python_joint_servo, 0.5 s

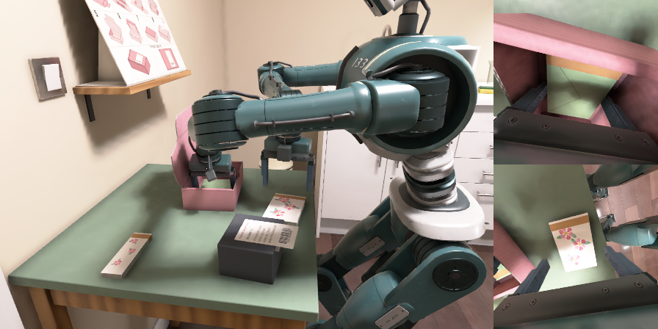R joints 87 7 -96 118 84 -86 27, 269 35 862, 0 -1 -100, -99 11 0, 104. L joints 86 19 -107 85 94 -53 -18, 488 -13 799, 5 -33 -94, 99 14 0, 99. Torso joints 340. Base. Camera 186 785 1217, 23 -90 -37, -97 -24 -2
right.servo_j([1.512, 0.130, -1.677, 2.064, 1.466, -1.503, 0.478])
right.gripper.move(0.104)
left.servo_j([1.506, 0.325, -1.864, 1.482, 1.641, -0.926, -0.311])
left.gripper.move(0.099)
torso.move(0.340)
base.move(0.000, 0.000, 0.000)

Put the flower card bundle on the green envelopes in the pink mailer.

right.servo_j([1.424, 0.132, -1.780, 2.029, 1.335, -1.431, 0.450])
left.servo_j([1.554, 0.346, -1.822, 1.515, 1.679, -0.989, -0.305])
left.gripper.move(0.110)
